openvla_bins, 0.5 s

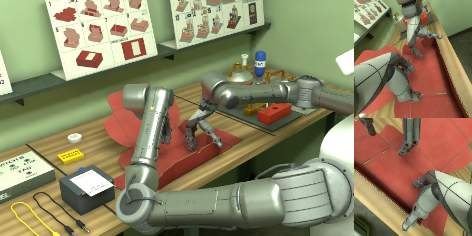R 93 97 1501, 30 93 22, -74 8 67, 104, tips 8 -13 132, 25 109 136, 6 110 135, -11 113 131. L -56 88 1420, 0 91 41, -40 38 -83, 63, tips 12 -11 134, 25 -90 136, 7 -90 136, -11 -91 131. Base. Camera 1573, -2 -90 -43

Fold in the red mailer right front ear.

128 129 128 128 129 128 245 128 130 129 128 128 128 128 131 128 128 128 128 82 120 77 119 33 84 154 128 128 128 128 128 128 128 128 128 128 128 128 128 128 128
